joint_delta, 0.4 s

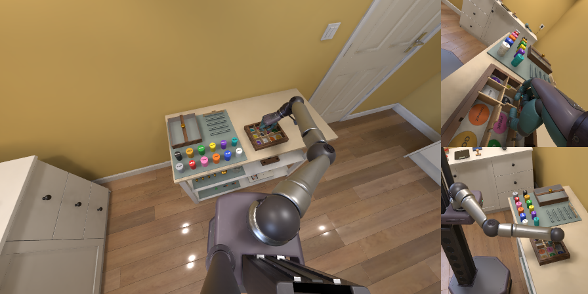R joints 44 102 92 44 -58 94 -106, 607 -107 46, -2 11 -99, -26 96 11, 8, tips 17 31 106, 18 64 107, 7 43 74, -10 41 62, -22 40 57. Torso joints 742. Base. Camera 11 155 812, 51 2 -86, 4 -100 0

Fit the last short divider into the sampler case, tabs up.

R515486517600506384683499t500500500i500500500m500500500r500500503l501500502 B500500500
